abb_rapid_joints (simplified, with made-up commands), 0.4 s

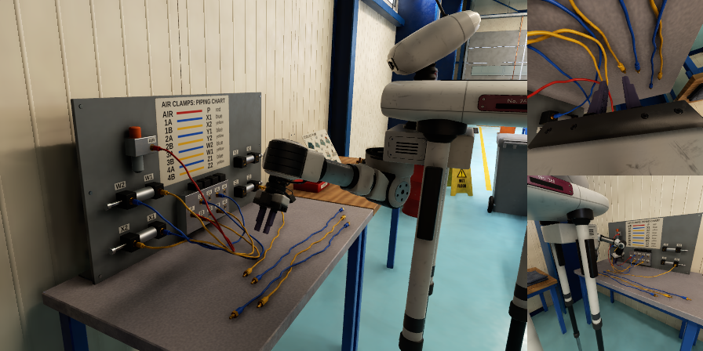R joints -62 109 95 134 -86 -101 -150, 605 82 980, 8 50 -86, -98 17 1, 26. Torso joints 672. Base. Camera 63 1070 1443, 46 -85 -24, -88 -48 1
MoveAbsJ [-61.8,108.8,94.6,133.7,-86.0,-100.6,-150.2], v10, fine, tool0;
g_MoveTo 26.3;
Set_torso [672.4];
Set_base [0.0,0.0,0.0];

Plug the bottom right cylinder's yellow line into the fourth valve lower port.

MoveAbsJ [-70.6,105.6,102.5,130.9,-80.2,-97.8,-151.9], v300, fine, tool0;
Set_base [0.2,-0.1,0.0];
